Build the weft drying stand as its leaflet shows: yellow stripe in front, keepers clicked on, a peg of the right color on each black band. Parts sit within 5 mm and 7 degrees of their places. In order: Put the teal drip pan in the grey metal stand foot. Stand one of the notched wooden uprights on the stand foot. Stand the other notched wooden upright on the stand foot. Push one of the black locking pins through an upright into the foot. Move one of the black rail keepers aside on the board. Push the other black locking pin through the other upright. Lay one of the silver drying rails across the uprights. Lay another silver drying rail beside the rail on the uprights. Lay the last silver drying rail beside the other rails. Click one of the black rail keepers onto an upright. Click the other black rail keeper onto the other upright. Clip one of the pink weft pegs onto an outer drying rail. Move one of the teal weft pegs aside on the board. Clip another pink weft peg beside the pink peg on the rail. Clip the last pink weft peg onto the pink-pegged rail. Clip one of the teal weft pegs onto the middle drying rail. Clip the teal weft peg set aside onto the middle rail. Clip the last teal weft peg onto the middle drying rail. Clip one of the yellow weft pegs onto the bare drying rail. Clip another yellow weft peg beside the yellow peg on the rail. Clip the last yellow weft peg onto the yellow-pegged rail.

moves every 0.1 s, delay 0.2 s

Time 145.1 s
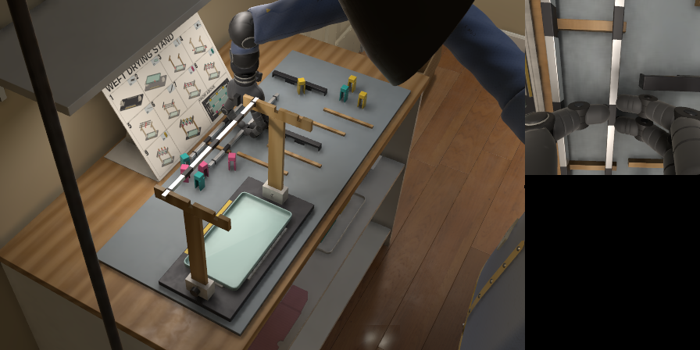C546 R488828611499600499584500447005t500485657i515513659m485513659e593708606

R501487499i500493497
R502474498501500502500
R506460494502499504500
R510450490502499505500e524477505
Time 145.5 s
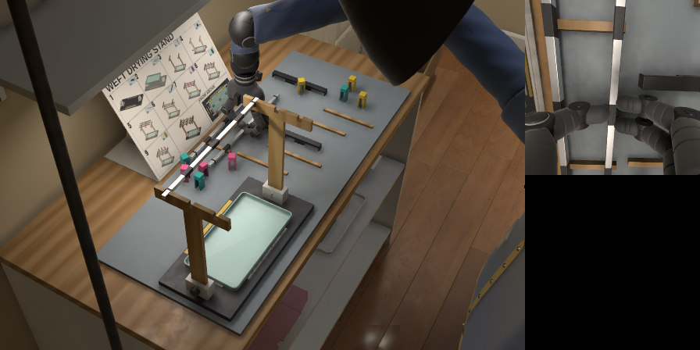C546 R488825611499600500584501447005t500486657i515513659m485513659e595706607

R513443484502499504500
R514439479501499503500
R513438476501499502500
R511437475501499502500e516472496
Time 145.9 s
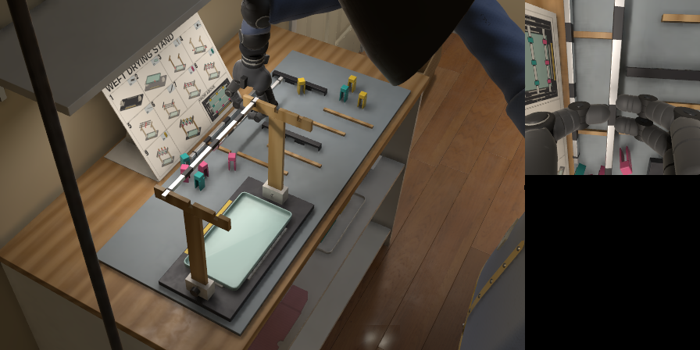C546 R492808607493600503585508448005t500486657i515513659m485513659e604697608

R509437475501500501500e511471493
R507435475501501501500e508471491
R504437473501501501500e505473489
R502438471501502502500e503473487
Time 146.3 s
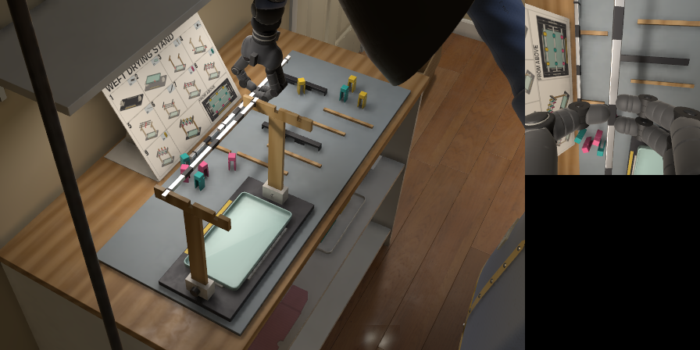C546 R497778596488599505585513449005t500486657i515513659m485513659e614682607

R501442465502502502500e501473486
R501448458503502503500e499471483
R500462449504501503500e499460475
R499473443504500504500e501447464
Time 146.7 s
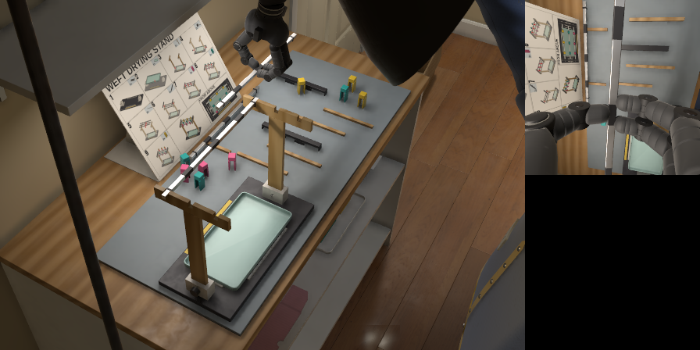C546 R498756585485599507583517447005t500486657i515513659m485513659e616673602

R498484437504500504500e497451463
R497491433504499504500e489470471
R493498433503499504500e480485478
R490500435501499504500e475490479
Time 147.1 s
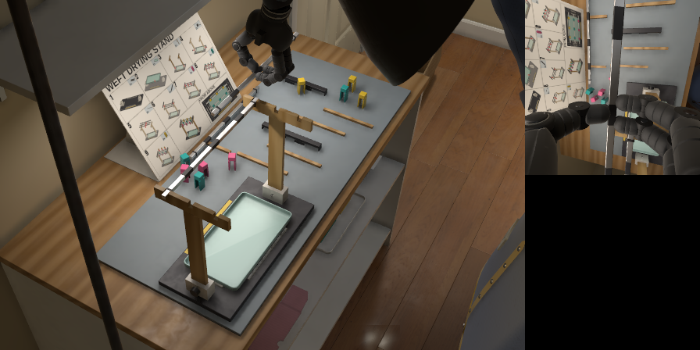C546 R497744559479597515581526448005t500486657i515513659m485513659e614650585

R488502435501498504500e472491477
R487503433501498504500e468492474
R487504435501499503500e466493472
R486505441501499503500e467495472
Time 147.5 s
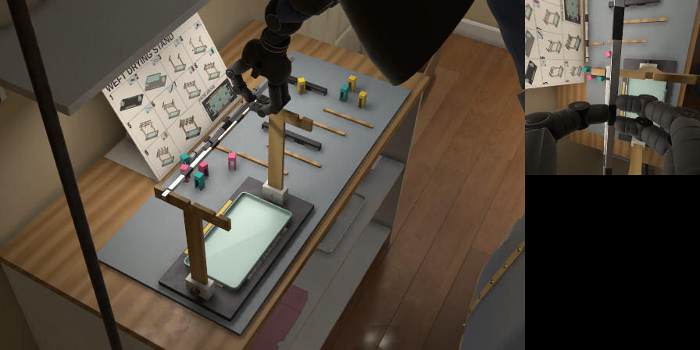C546 R492744535473595517580532450005t500486657i515513659m485513659e605645577

R488506454501499503500e474499478
R493506468500499503500e482501486
R497502484e491502495
R500500494500500501500e496503501
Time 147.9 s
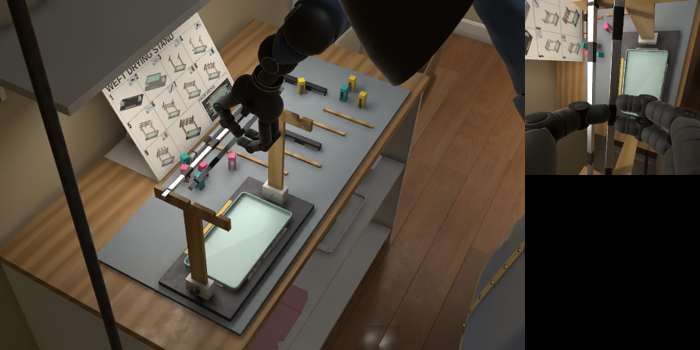C546 R486747509469593520580537452005t500486657i515513659m485513659e590642563

Re498504503
hold
hold
Rt500507497
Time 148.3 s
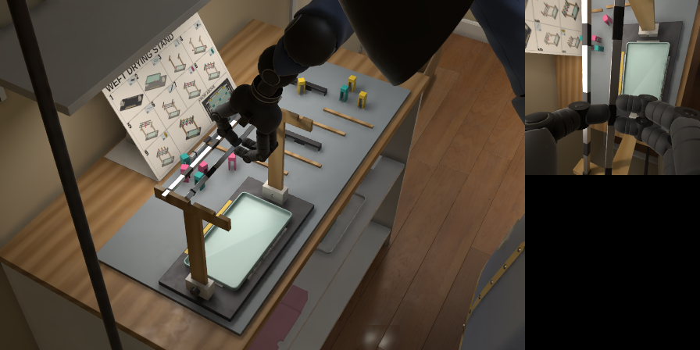C546 R485748507468593519579538452005t500486657i515513659m485513659e589642562

hold
R501501499
R500503500501500500500
R500504500
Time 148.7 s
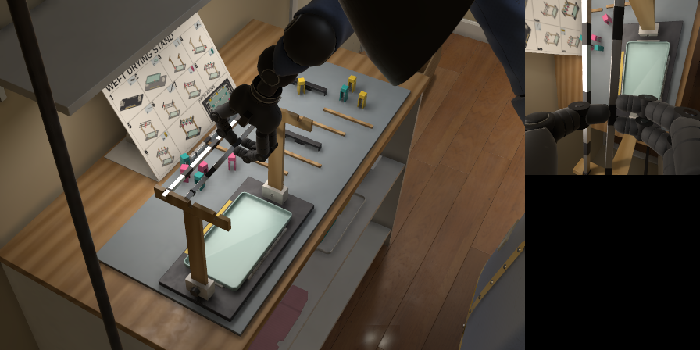C546 R485748507468593519579538452005t500486658i515513659m485513659e589642562

R500504499502499499500
R501504498
R500503496
R499501494
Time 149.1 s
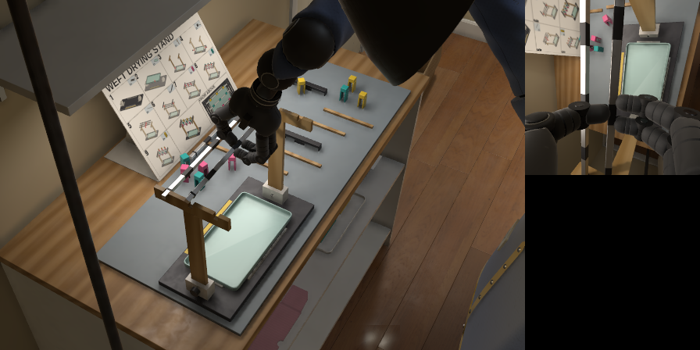C546 R485750508468593521580538453005t500486658i515513659m485513660e587643561

R499500494500500501500
R500501496499500501500
R501502498498500500500
R502501498496500496500
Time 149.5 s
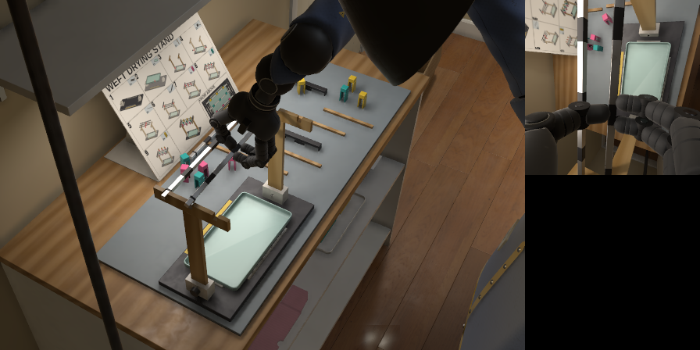C546 R485751506468592521580538453005t500486658i515513660m485513660e586643561

R502500497494500492500
R502500497492500488500e493508503
R501500498492500486500
R500500499492500486500e490507498
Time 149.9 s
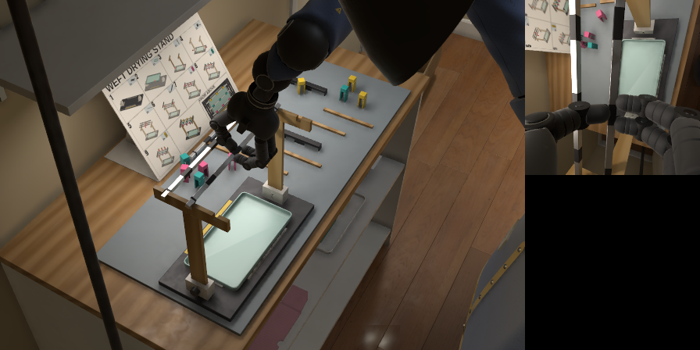C546 R485752506473595516582531451005t500486658i515513660m485513659e586645563

R500500499493500488500e492500492
R500499500493500489500e493496488
R500499499495500491500
R500501500
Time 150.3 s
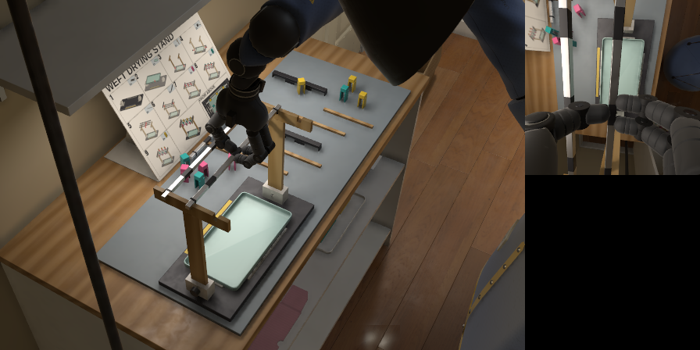C546 R486753506494600503586507449005t500486658i515513660m485513659e582645560

R500502501501500501500
R500502501502501503500
R500501500502501503500
hold
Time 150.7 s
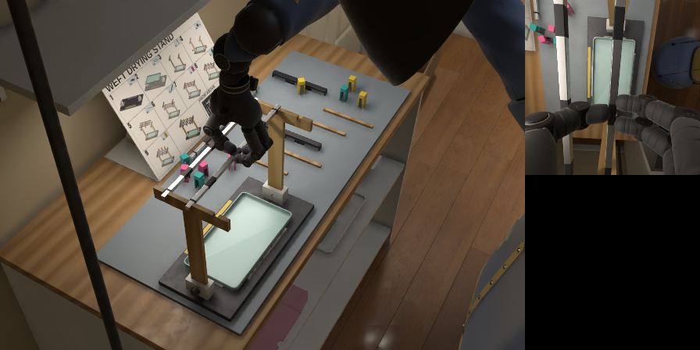C546 R486754506498600501586502449005t500486658i515513660m485513660e581646560

hold
hold
hold
Rt500506497i500494497m500494497
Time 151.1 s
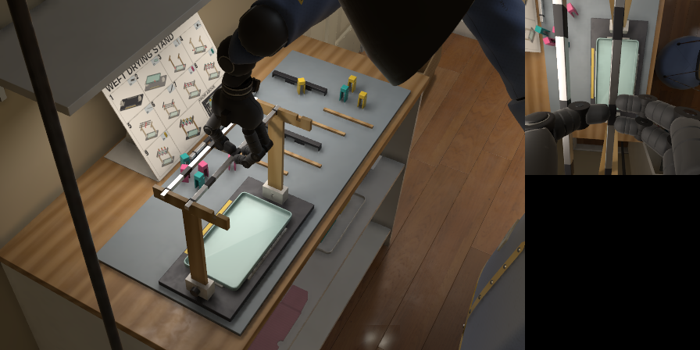C546 R485755506496600502585504448005t500485658i515513660m485513660e582646560

Rt500502499i500497499m500497499
Rt500499500i500501500m500501500
Rt500498500i500502500m500502500
Rt500497500i500503500m500503500
Ri500503500m500503500
hold
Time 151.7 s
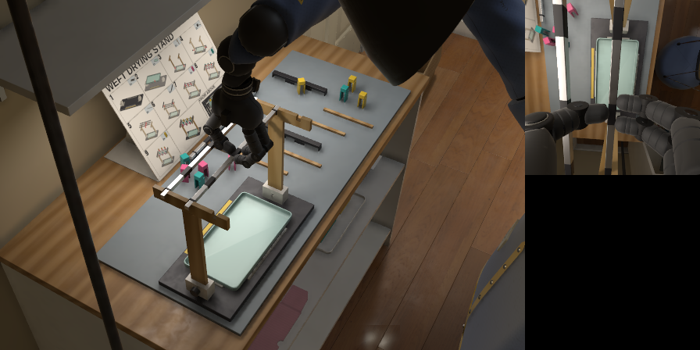C546 R485755506496600502585504448008t500484658i515514660m485514660e582646560

Rt500499500i500502500m500502500
hold
hold
hold
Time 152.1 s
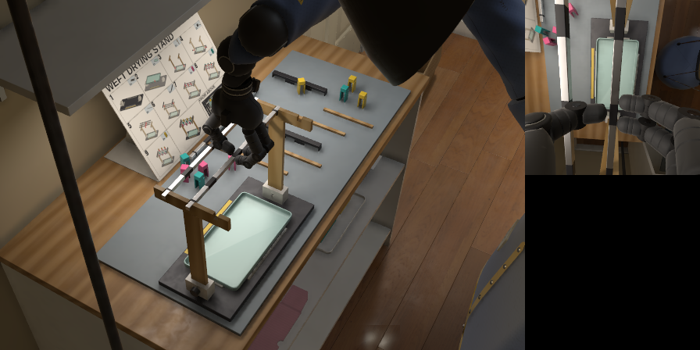C546 R485755506496600502585504448013t500481658i515517660m485517660e582646560

R500489498
R501479501501500501500
R505473511503500505500
R509473525505499510500e533487514
R514474541506499512500e544489524
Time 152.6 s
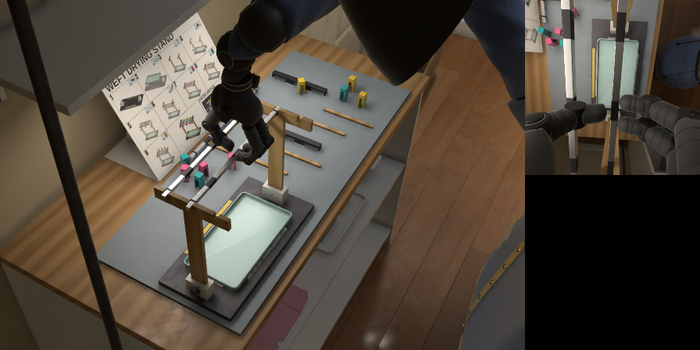C546 R485751507496600502585505448014t500481658i515518660m485518660e583644559

R517477552506499511500e548495530
R516484558505499510500e547502533
R513491559504499508500e543508534
R510499560504499507500e537514534
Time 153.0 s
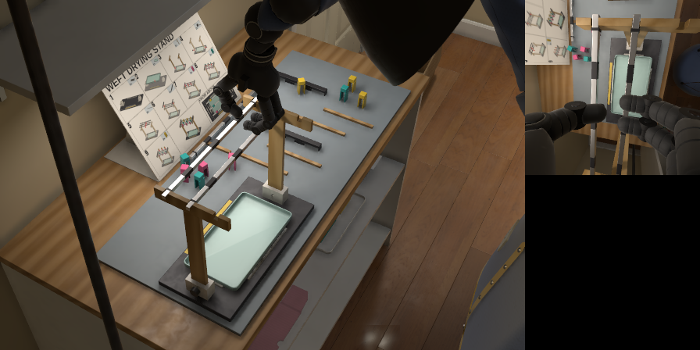C546 R490740523481598510584521450014t500481658i515518660m485518660e601639568

R507507559503500505500e531518533
R504516557503500504500e523522530
R500522555502500503500e516524528
R496529551e509526525
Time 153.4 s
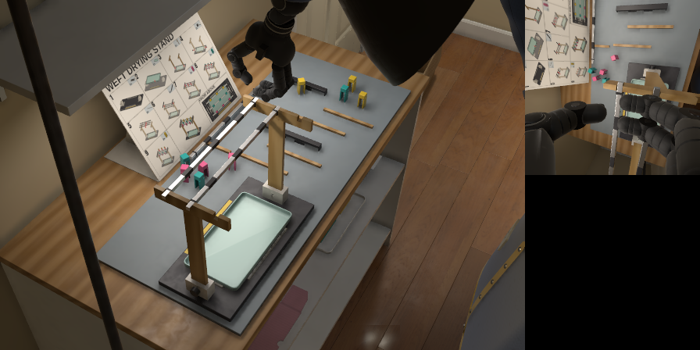C546 R495740549471595513582532452014t500481658i515518660m485518660e618644582

R494534549501500501500e502527522
R490539545501500500500e496528520
R488541543e491528518
R486544540500501499500e486528515
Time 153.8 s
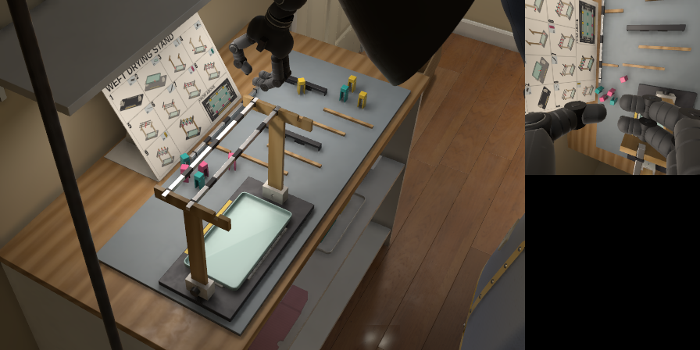C546 R493752573468594514581535453014t500481658i515518660m485518660e623654592

R485547538e482528512
R483548535500501499500
R483549534500501498500
R482550532499500498500
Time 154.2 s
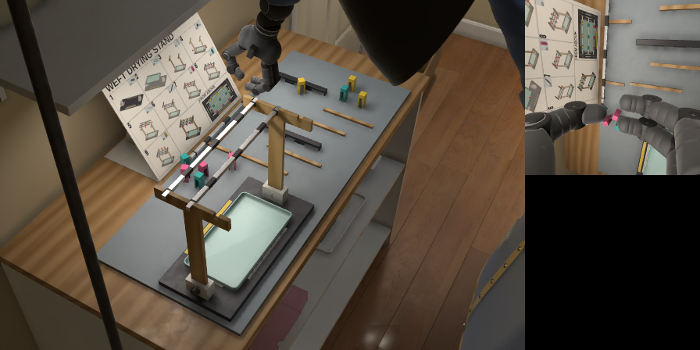C546 R488771591470594514581533452014t500481658i515518660m485518660e617665598

R482552531499500498500e472531505
R483552531499501498500t500499500e471531503
R484551528499501498500e469535503
R486550525499500497500e472548508
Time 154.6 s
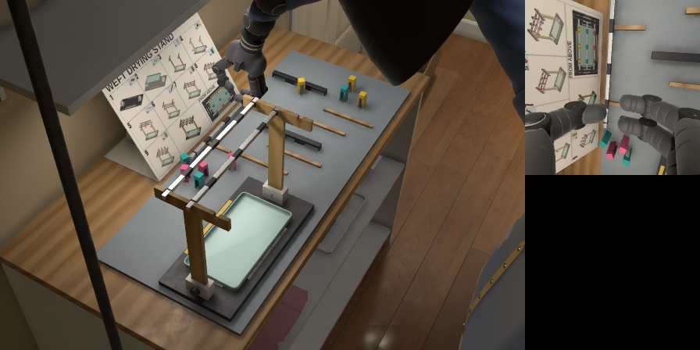C546 R480793606474596512582528451014t500481658i515518660m485518660e606677601

R489548520499500497500e477556511
R493539512499501498500e484553511
R496527505499501498500e489540507
R499512500500500499500e491522502
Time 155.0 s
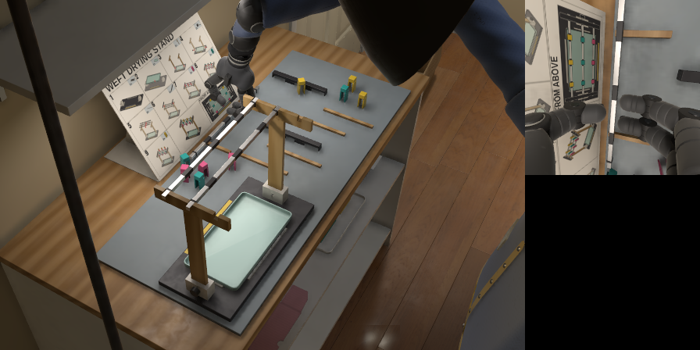C546 R475815618480597510584523450015t500480658i515518660m485518660e596694604

hold
hold
hold
hold
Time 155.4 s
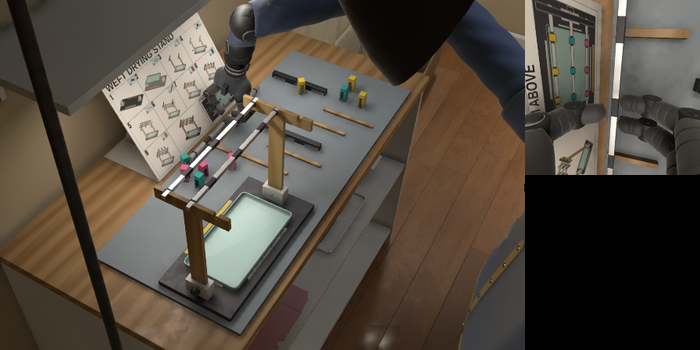C546 R474823619482598510584521449015t500480658i515518660m485518660e593703605

hold
hold
R501504498
R501511499
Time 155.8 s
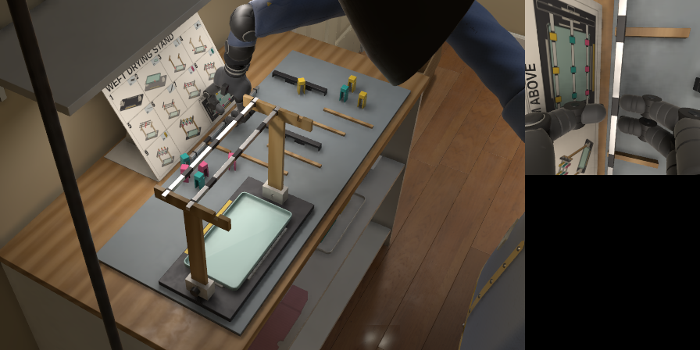C546 R474823619482598510584521449015t500480658i515518660m485518660e593704605

R501513499
R501510499
hold
hold
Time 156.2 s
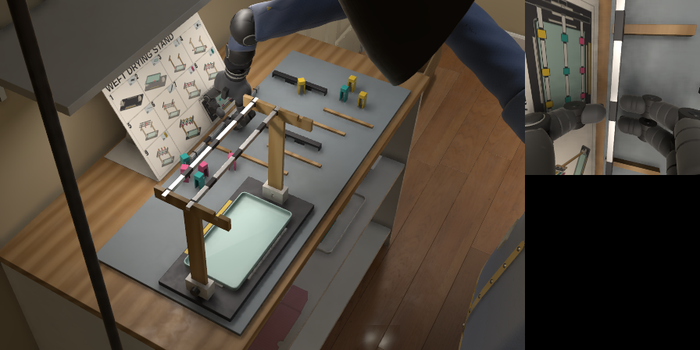C546 R474827619482598510584521449015t500481658i515518660m485518660e593706606

Rt500500501
hold
Rt500504500i500496500m500496500
Rt500505500i500495500m500495500
Rt500505500i500495500
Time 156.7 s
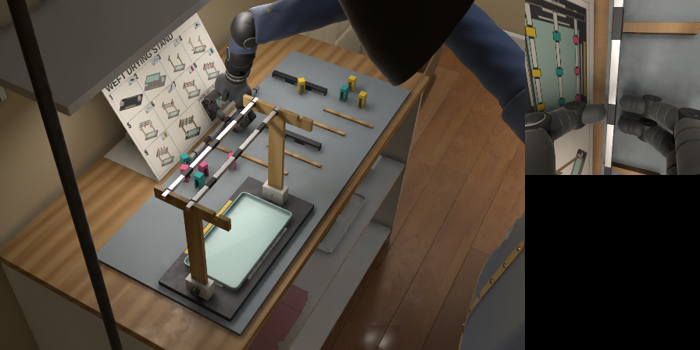C546 R474828619481598510584521449013t500481659i515517660m485517660e593707606

Rt500499500i500499500m500495500
Rt500501498i500498499m500498499
Rt500505496i500495497m500496497
Rt500509495i500493496m500495496
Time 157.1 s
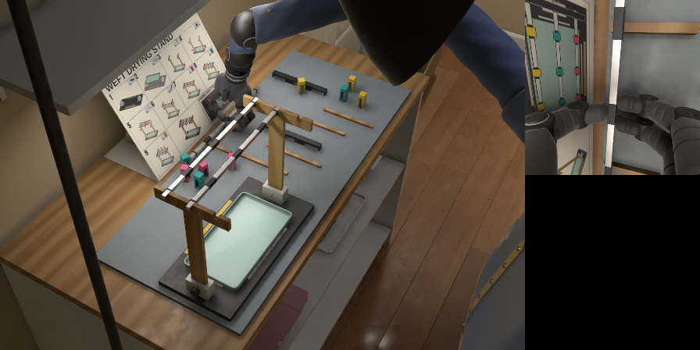C546 R474828619482598510584521449008t500483659i515514660m485513660e593707606

Ri500494497
Rt500508497i500493497m500494497
Rt500507497m500493497
hold
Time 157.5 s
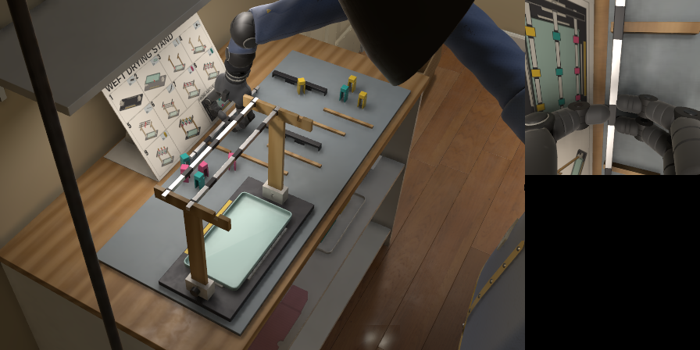C546 R474828619482598510584521449005t500486657i515513660m485513659e593707606

R500497499
R501488499501500501500
R502475498501500502500
R506460495501499504500
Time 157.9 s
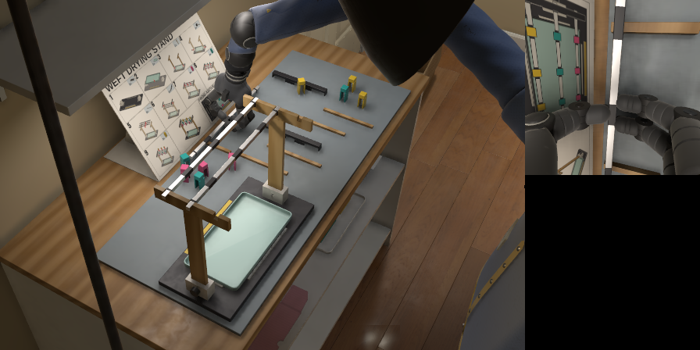C546 R474828619481598510584521449005t500486657i515513660m485513660e593707606

R511451491502499505500
R515443485e525473503
R515439479501500502500
R515438475
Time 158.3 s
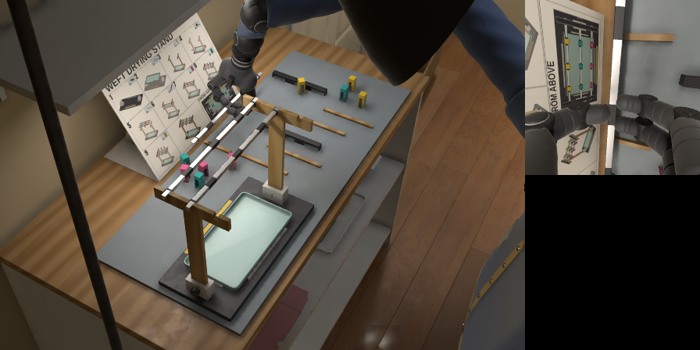C546 R478808616475596512583528451005t500486657i515513660m485513660e604697608

R516440473
R517439472500500499500e514472494
R516440470500500500500e513470492
R516442467501500500500e511472491
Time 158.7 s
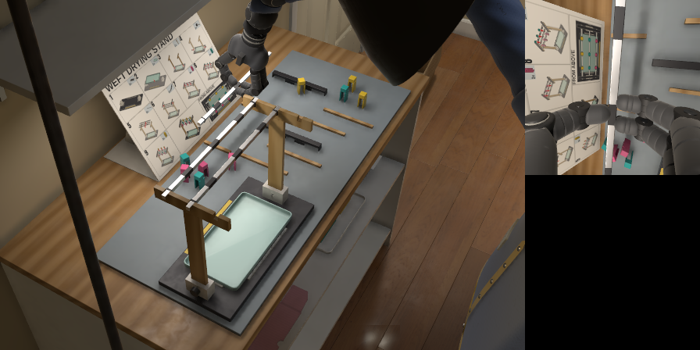C546 R483785607473596513582529451005t500486657i515513660m485513660e612688608

R516444463501501500500e509474490
R515447458501501500500e507474488
R514451453501500500500
R514460447502500501500
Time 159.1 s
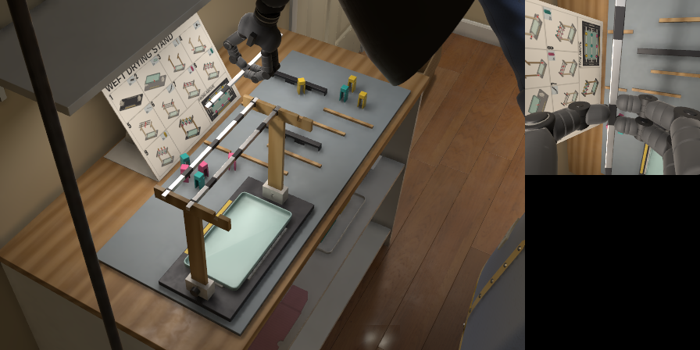C546 R490762593472595515581532451005t500486657i515513660m485513660e619675605

R512468442502500502500e499476485
R509477437502500502500e498460472
R507484435501500501500t500506498i500492496m500492496e496453464
R506490433501500501500e490465469
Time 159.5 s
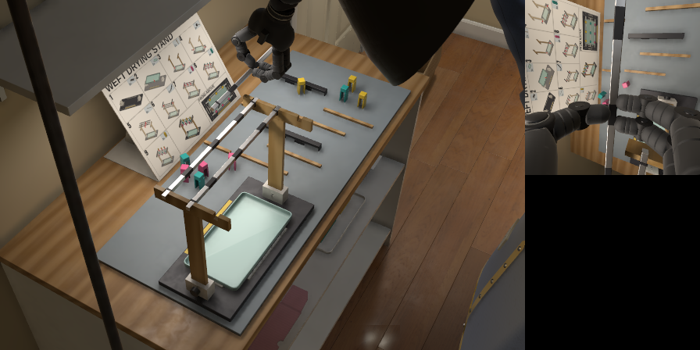C546 R495746571469593518580536452005t500486657i515513660m485513660e621664599

R505495434501500501500e483479476
R503500434501500502500e477485477
R502501434501500502500e474485474
R502502431501499501500e470485470
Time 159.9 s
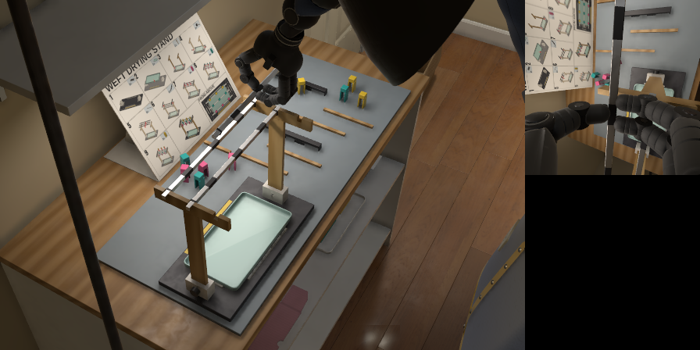C546 R497743540466592521579540453005t500485658i515513660m485513660e614646582

R501502431501499501500e468486468
R501504435e469489468
R500506441500500501500e471492469
R500508455e477496478
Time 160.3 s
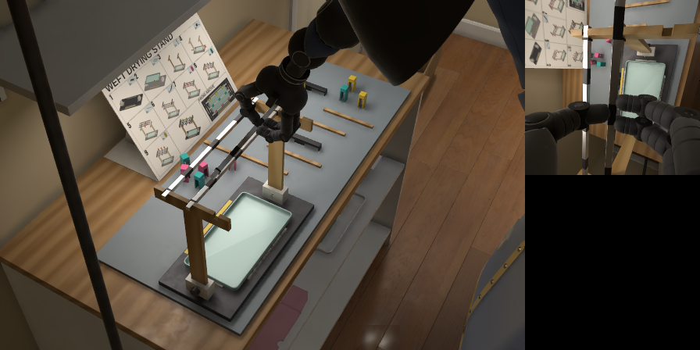C546 R497744512464590523578543454005t500485658i515513660m485513660e601638567

R501507470499499502500e484501488
R501504485e493502498
hold
hold
